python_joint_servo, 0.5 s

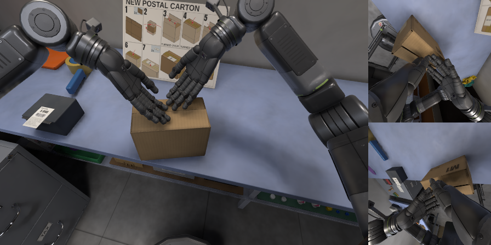R joints 78 29 -47 88 115 -88 126, 470 3 1064, -37 93 3, 6 6 -100, 28, tips 55 104 74, 26 144 96, 9 151 105, -21 141 102, -40 124 84. L joints 87 39 -64 100 123 -69 148, 453 -15 1059, -10 -99 4, 17 2 99, 27, tips 55 -104 74, 31 -141 99, -2 -150 106, -18 -145 98, -40 -123 85. Torso joints 215. Base. Head -6 44. Camera 133 -9 1296, 63 -8 -77, -10 -99 1
right.servo_j([1.369, 0.502, -0.822, 1.533, 2.013, -1.538, 2.203])
right.gripper.move(0.028)
right.move_thumb(0.055, 0.104, 0.074)
right.move_index(0.026, 0.144, 0.096)
right.move_middle(0.009, 0.151, 0.105)
right.move_ring(-0.021, 0.141, 0.102)
right.move_little(-0.040, 0.124, 0.084)
left.servo_j([1.515, 0.673, -1.111, 1.742, 2.150, -1.210, 2.577])
left.gripper.move(0.027)
left.move_thumb(0.055, -0.104, 0.074)
left.move_index(0.031, -0.141, 0.099)
left.move_middle(-0.002, -0.150, 0.106)
left.move_ring(-0.018, -0.145, 0.098)
left.move_little(-0.040, -0.123, 0.085)
torso.move(0.215)
base.move(0.000, 0.000, 0.000)
head.move(-0.105, 0.767)

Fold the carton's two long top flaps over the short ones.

right.servo_j([1.361, 0.499, -0.823, 1.528, 2.023, -1.538, 2.206])
right.gripper.move(0.029)
right.move_middle(0.001, 0.153, 0.102)
right.move_ring(-0.018, 0.144, 0.098)
right.move_little(-0.041, 0.124, 0.085)
left.servo_j([1.509, 0.675, -1.111, 1.747, 2.136, -1.198, 2.565])
left.gripper.move(0.030)
left.move_index(0.027, -0.144, 0.097)
left.move_middle(0.009, -0.154, 0.101)
